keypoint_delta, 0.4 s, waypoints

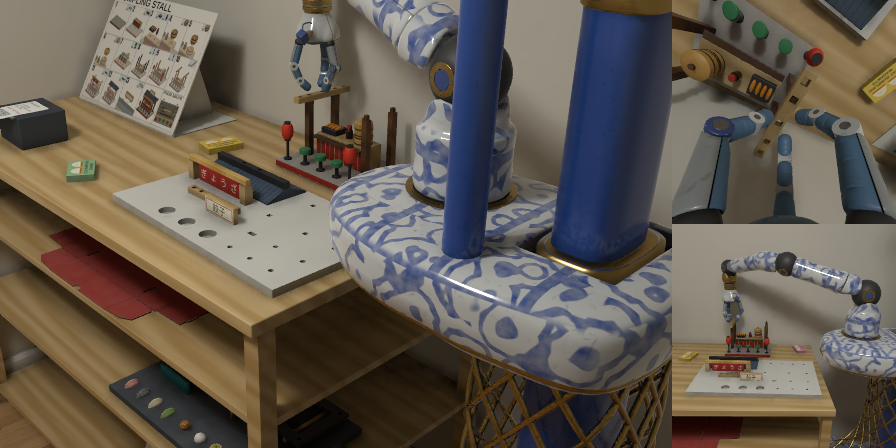R -31 479 1694, 2 100 -1, -67 2 74, 29, tips 0 -22 146, 20 12 146, -19 12 146. Base. Camera 647, 1 43 90, 100 -1 0

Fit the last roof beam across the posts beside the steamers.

R463478444518500451478501550t500472501i524513501m475513501 B500500500
